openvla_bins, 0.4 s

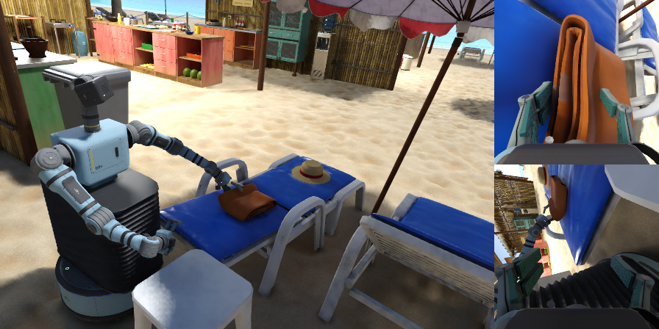R -317 309 1392, 16 4 99, -22 98 0, 111. L -71 164 1977, 62 64 46, 72 -23 -65, 80. Camera 1473, 7 -89 -46

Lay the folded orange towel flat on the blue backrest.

128 128 128 128 128 128 236 121 129 133 131 128 131 237
